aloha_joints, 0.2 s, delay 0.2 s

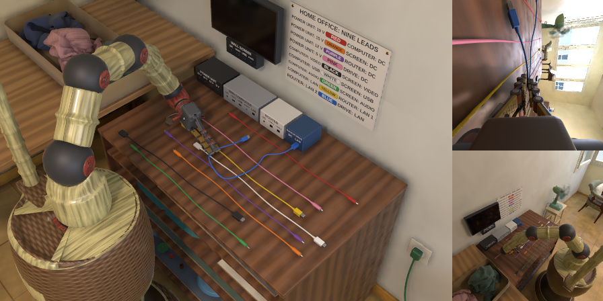R joints -28 44 54 50 -50 93 66, 541 34 736, -15 -95 -29, -4 -29 96, 2. Torso joints 134. Base. Camera -301 -990 2063, 46 53 -71, 73 -68 -2
[-0.492, 0.766, 0.949, 0.879, -0.871, 1.616, 1.144, 0.01, 0.134, 0.000, 0.000, 0.000]

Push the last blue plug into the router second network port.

[-0.502, 0.805, 0.938, 0.861, -0.894, 1.660, 1.156, 0.00, 0.134, 0.000, 0.000, 0.000]
